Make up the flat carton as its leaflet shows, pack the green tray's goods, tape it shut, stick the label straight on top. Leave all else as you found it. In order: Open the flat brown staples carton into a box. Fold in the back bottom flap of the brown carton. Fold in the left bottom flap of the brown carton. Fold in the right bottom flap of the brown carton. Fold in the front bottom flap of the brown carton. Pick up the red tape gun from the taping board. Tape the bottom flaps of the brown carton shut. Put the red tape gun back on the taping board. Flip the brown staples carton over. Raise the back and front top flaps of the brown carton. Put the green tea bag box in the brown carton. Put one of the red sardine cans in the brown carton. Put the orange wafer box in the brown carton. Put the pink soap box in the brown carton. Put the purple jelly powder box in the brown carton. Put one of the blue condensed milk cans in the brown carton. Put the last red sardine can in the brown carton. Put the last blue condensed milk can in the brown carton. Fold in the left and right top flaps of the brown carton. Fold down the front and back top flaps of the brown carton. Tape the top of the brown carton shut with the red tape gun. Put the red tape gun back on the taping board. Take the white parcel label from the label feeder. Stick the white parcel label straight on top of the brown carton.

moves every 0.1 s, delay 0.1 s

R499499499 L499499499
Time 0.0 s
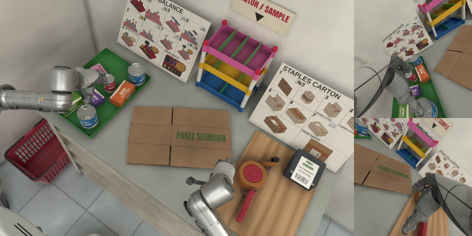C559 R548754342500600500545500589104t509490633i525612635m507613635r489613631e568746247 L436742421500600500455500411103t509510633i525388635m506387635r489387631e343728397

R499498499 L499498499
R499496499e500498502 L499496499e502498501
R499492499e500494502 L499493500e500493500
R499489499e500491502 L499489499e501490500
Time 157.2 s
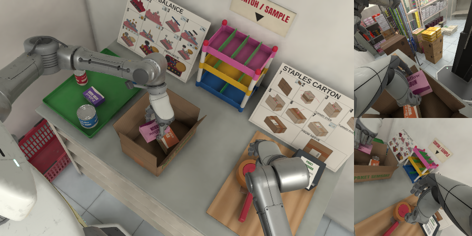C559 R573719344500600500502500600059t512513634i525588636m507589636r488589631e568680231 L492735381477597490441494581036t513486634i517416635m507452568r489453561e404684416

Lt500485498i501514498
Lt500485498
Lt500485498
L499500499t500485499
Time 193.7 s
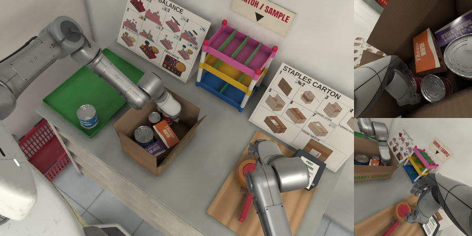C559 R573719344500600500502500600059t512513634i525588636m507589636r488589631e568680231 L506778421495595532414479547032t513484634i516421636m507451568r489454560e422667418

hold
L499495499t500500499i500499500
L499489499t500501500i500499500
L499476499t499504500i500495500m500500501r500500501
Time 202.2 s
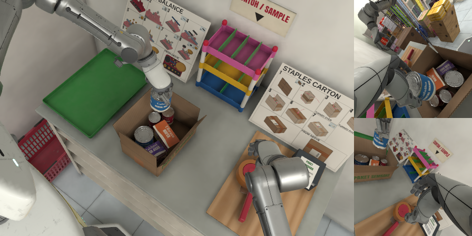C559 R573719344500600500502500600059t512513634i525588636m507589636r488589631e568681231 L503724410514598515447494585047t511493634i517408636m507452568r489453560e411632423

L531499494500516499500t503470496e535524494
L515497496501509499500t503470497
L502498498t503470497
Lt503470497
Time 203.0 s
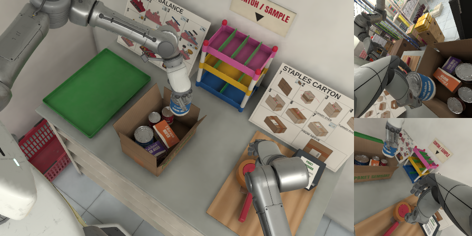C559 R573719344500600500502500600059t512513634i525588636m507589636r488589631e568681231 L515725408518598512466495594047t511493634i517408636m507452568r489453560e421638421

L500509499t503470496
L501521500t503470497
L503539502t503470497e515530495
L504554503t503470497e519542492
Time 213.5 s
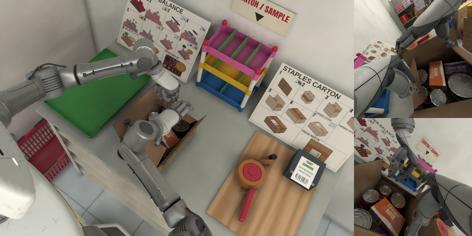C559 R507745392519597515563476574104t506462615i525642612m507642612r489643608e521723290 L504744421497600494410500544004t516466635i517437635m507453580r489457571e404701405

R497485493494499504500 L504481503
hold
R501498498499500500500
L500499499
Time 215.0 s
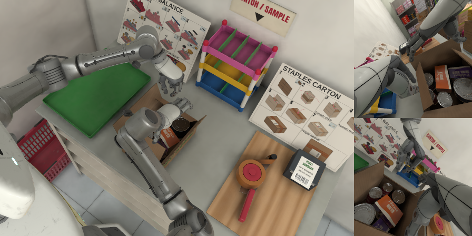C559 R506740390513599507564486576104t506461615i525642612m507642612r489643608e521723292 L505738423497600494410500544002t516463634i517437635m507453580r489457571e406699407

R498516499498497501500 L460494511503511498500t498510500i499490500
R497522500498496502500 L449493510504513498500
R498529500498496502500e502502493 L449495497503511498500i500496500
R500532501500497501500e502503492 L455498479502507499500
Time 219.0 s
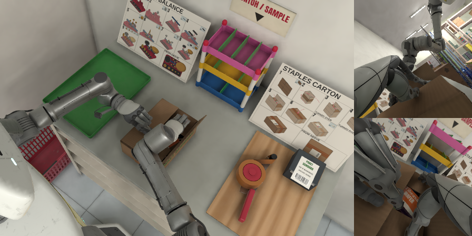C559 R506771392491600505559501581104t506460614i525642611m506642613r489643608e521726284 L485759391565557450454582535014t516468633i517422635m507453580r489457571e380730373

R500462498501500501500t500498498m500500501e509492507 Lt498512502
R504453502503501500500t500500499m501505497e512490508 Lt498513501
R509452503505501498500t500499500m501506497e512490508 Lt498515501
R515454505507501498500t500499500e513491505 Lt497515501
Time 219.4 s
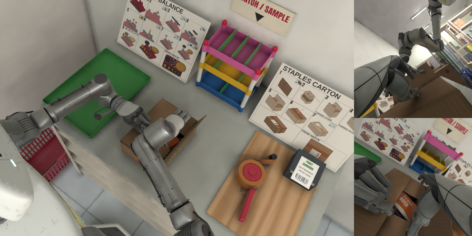C559 R507755392491599508560499580104t506461615i525642612m506640614r489643608e526723286 L485760390566556449456583534016t515470633i517422635m507453580r489457571e380730373

R522459506509502499500t500500499m500502499e515491500 Lt497516501
R534474508509501502500
R545489508507500506500 Lt498515501
R553498508506499508500t500499499 Lt498514501
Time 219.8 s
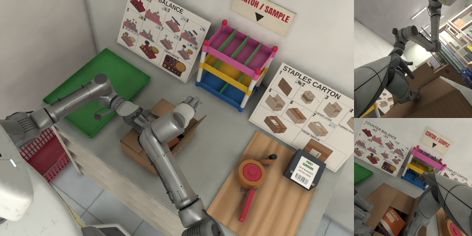C559 R516741395492598519561490579104t506462615i525642612m507643612r489643608e531720284 L485760390566556449456583534021t514475633i517422635m507453580r489457571e380730373

R553500508507499508500 Lt498514501
R543500506506499507500 Lt498514501
R530500504504500505500e514492493 L498503500t498515501
R516500502
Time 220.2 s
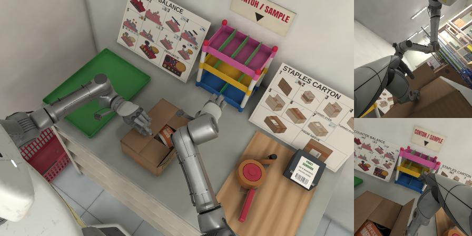C559 R536740398481595527560490579104t506462615i525642612m506643612r489643608e539717278 L485760390566556449455583534022t514476634i517422635m507453580r489457571e380730373

R505500500501501501500
hold
Lt497516501
hold
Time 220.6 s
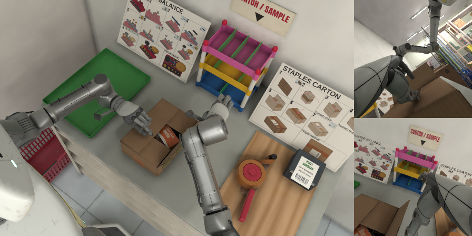C559 R540740399479593529561490578104t506461615i525642612m506643612r489643608e541716277 L485760390566556449455583534022t514476634i517422635m507453580r489457571e380730373

hold
hold
R500500500 Lt497517501
R499501500
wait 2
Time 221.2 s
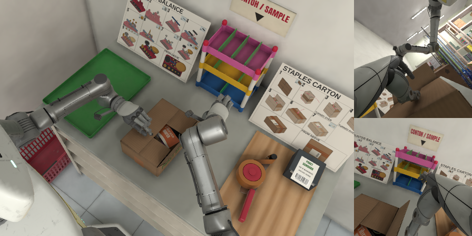C559 R540741399479593529561490578104t506461615i525642612m506643612r489643608e541716277 L485760390566556449455583534022t514476634i517422635m507453580r489457571e380730373

Lt497518500
hold
R500501500t500502501i500498502m500498502r500498502 Lt497519500i500498500
R502505501501499501500t501506504i500495505m500494505r500494505 L499503500500501500500t496524499i499495500
R503511502503499503500t500507507i500492508m500491508r500491508 Lt496525499
R502518504504500505500t501510509i500490509m500490509r500490509 L500502500500501501500t496525499i500497500
R499522506504500505500t500503504i500489509m500490509r500490509 L500502500500502501500t496525499
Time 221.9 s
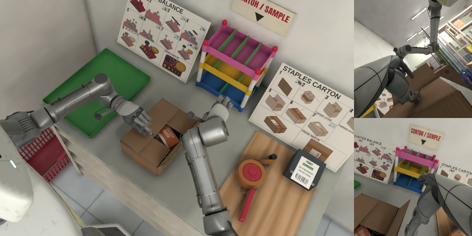C559 R541743399477592530561489579104t506467619i525638617m506637617r489638613e541716277 L485760390565556449456583534026t514478634i516418635m507453580r489457571e380730373

R491518510503500504500t500504503i500495504m500495504r500496504 L500502500t496525498
R482511513503500504500t500503501i500496503m500496503r500496503
R474503516503500503500i500498502 Lt496523498
R469500518503500503500 Lt497521499
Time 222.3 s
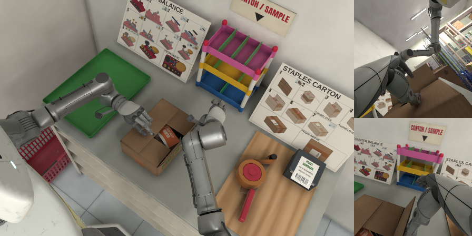C559 R537750404471589535561490578104t507472625i525628624m506628625r489629621e535720278 L485759389564556447455583534031t513482634i516417635m507453580r489457571e381730374

R468504518502500503500t500503501
R471510517502500503500t499503501i500497501m500498500e481505514 Lt497520499
R476516515503500503500t500501500i500499500m500500501 Lt497519498
R480520512504500504500i500501500m500501500 L499504501501500500500t497518498
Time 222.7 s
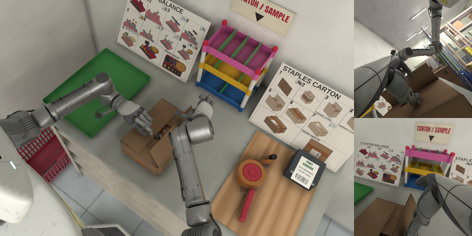C559 R526753411466587537561490579104t507475626i525626626m506626626r489627622e528722284 L486759389564556447455583534031t513482634i516417635m507453580r489457571e381730374

R484522509504501504500m500501500 L499504500502500501500t498516498
R489522507503502504500 L499504500504499503500t498514499
R492518505503502503500 L501505498511497508500t498512499
R495513502 L503506496518495514500t499510499
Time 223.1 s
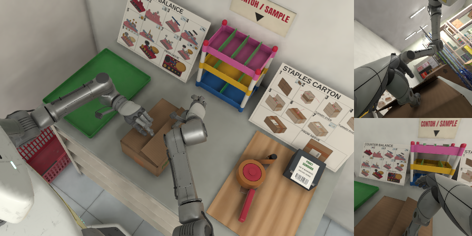C559 R520762416460583540560491579104t507476626i525627626m506627627r489627622e522725287 L486760389562561451452579538030t514481632i516417635m507453580r489457571e378729374

R497507500 L504505493523493518500
R499504500502501500500 L504505492526492519500
L504505493525494517500
R500502499501501500500 L504506494523496515500t498512501
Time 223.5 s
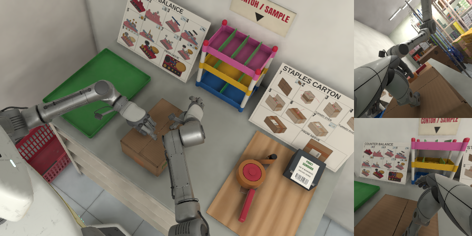C559 R519764416459582541560490579104t507476626i525627626m506627627r489627622e520725287 L488762387547587482431548554029t514481630i516417635m507453580r489457571e370726376

L503507495521496514500t498511501
Rt500499500 L502508496520497513500t498510501e510506493
L502507496517498510500t499509501e512507492
L501506497512498507500t499508501
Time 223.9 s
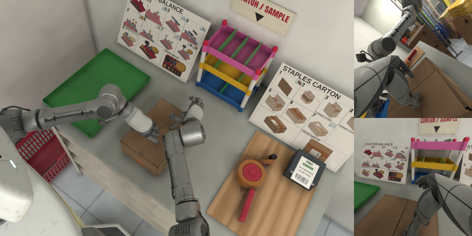C559 R519764416459582541561491579104t507476626i525627626m506627627r489627622e520725287 L489764387531595508423520561031t514482630i516417635m507453580r489457571e372727375

L499505499507499504500t499506501
Lt499504501
L498503501t499503501
Lt500503501
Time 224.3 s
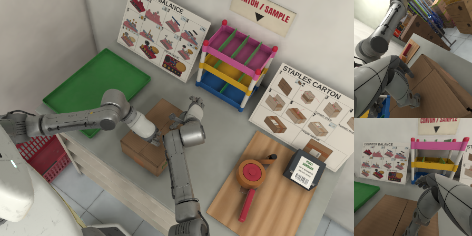C559 R519764416459582541561491579104t507476626i525627626m506627627r489627622e520725287 L489765386525595520421508561031t513483631i516417635m507453580r489457571e375729373

Lt500502501
Lt500501501
R500501498t500501500i500496502m500498501r500499501 Lt500501502
R504495496t501505502i500492505m500494504r500495504
R509487492501500499500t501508503i500490506m500491506r500492506
R518480484501497498500t501511505i500489506m500490506r500490506 Lt500502502
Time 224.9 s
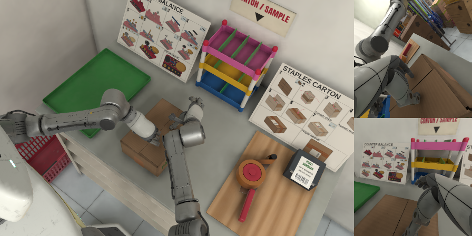C559 R519763416459582541561490579104t507477626i525623629m506625628r489626624e521725287 L489765386525595520421508561029t514481632i516417635m507453580r489457571e375729374

R524476478501493497500t501509505i500489505m500489505r500489505
R528482470501486494500i500489503m500489503r500489503e554476475
R530492464501479491500t500500499i500490501m500489501r500489502e563464472
R531498461500476490500t500500499i500491500m500489500r500490500e565453474
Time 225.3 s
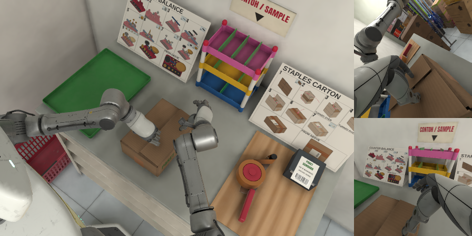C559 R527755407460583538552486585104t508488632i525609636m506611635r489612631e535720278 L489764386526595520421508561030t513481633i516417635m507453580r489457571e375729374

R530499461500475490500t500503501i500491500m500490500r500490500
R530499461500474490500t501507502i500490500m500490500r500490500
R530499460500474490500t501510502i500490500m500489500r500490500 Li500499501
R531499460500475490500t501509501i500490500m500489500r500490500
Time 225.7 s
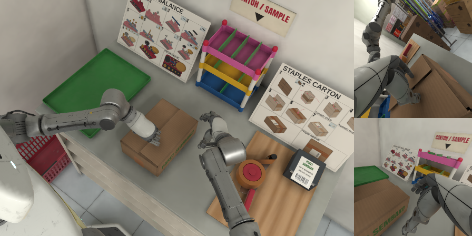C559 R541755388463590523511480597086t509493633i525594636m506595635r489597631e565691266 L489764386525595520421508561030t513481634i516417635m507453580r489457571e375729374

R531500461500477490500t501507500i500495500m500494500r500489500e526444499 Li500498501
R530499462500477490500t501508500i500496500m500495500r500495500 Li500498500
R526500461499475490500t501509500i500496500m500496500r500496500 Lt500502501
R526503460499475490500t502510500 Li500498500
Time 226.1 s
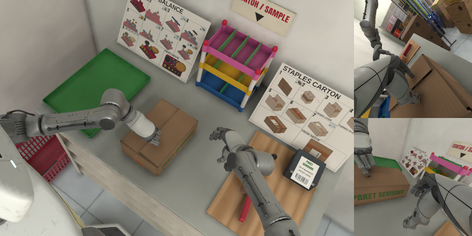C559 R553756370472595512475481595067t511504634i525586636m506586635r489586631e572677261 L489764386526595520421508561030t513481634i516417636m507453580r489457571e375729374

R528507460500476491500t502511500 Li500498500
R528512461500477491500t500502500i500498500m500499500
R527515462499479491500t500511499i500493499m500496499e500502495
R527517462499480491500t500502500i500500499m501500500e500500496
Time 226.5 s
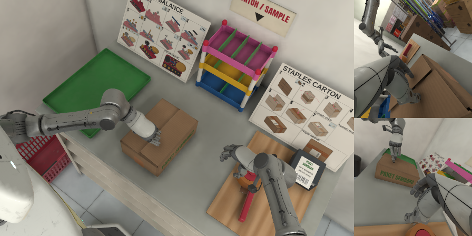C559 R564759355481598505446485583054t512513634i525583636m506584635r489585631e571679256 L489764386525595520421508561030t513482634i516417635m507453580r489457571e375729374

R527518461500480492500t500502500i500501500m500501500e500501497
R527519461500480492500t500500501i500504500
R526518463499481492500t500501500 Li501498500
R520514470499485493500i500501500
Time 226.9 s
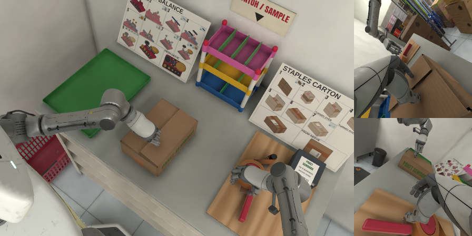C559 R575767338493600502423493563050t513516634i525582635m506583635r489585631e571679253 L489764386525595520421508561030t513482634i516417635m507453580r489457571e375729374

R514509479499489495500 Li501497500
R507504489
R501501497500498499500 Lt500502500
R499499500
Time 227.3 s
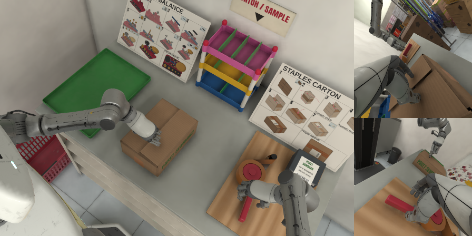C559 R582772329500600500413499550050t513518634i525584635m506583635r489585631e571680252 L489764386525595520421508561031t513482634i517416635m507453580r489457571e375729374

hold
Li500499501
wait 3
Lt500501500
R499499501 Li499498500
hold
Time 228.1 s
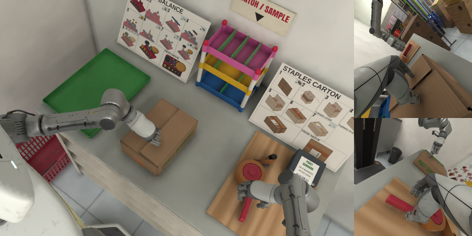C559 R582772328500600501413500550050t513518634i525584635m506583635r489585631e571680251 L489764386526595520422508562031t513483634i517416636m507453580r489457571e375729374

hold
Lt500500501i500499500
hold
R499501500t500503500i500497500m500497500r500497500
R500506501500498500500t501505500i500495500m500495500r500495500 Li501500500
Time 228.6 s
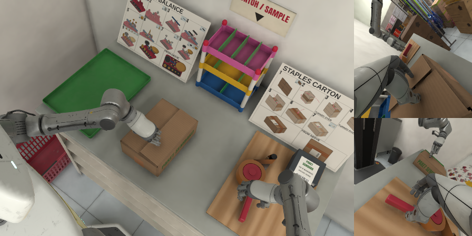C559 R582772329500600501413500550050t513518634i525583635m506583635r489584631e571680252 L489764386525595520422508561032t513482634i516415636m507453580r489457571e375729374

R501514502499496500500r500495500
R502522502499496500500t501504500i500496500m500495500r500495500 Lt500500499i501501500
R502526502500497499500t501503500i500496500m500496500r500495500
R500527501500498499500t500503500i500496500m500496500r500495500
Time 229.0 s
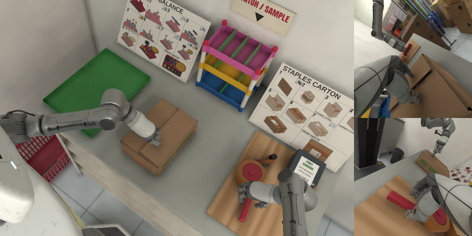C559 R583778329499600500411499546040t514523634i525578635m506578635r489579631e569684257 L489764386525595520421508561032t513482634i516415635m507453580r489457571e375729374

R499524500t501503500i500496500m500496500r500495500
R499517499t501503500i500496500m500496500r500495500 Lt500495500i501505500m500500499r500500499
R499509499t501504500i500496500m500496500r500495500e497504510 Lt500490500i501510499m500500497r500500497
R499503500i500496500m500496500r500495500 L498505500t501487499i502513498m500500496
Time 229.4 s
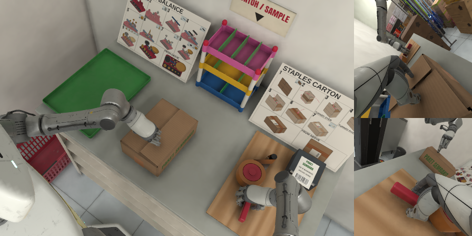C559 R583788329500600500410500544031t515526634i525573635m506573635r489572631e565691263 L489764386526595520421508561032t513483633i516415635m507453580r489457571e375729374

Rt501504500i500496500m500496500r500495500 Lt501488499r500500497
R499501500t501504500i500495500m500496500r499500500 Lt500495499i501505499m500500497r500500497
Rt501504500i500495500m500495500 Lt499500500i500500501m500500497r500500497
Rt501504500i500494500m500495500 Lt499502500i500498501m500500497r500500497
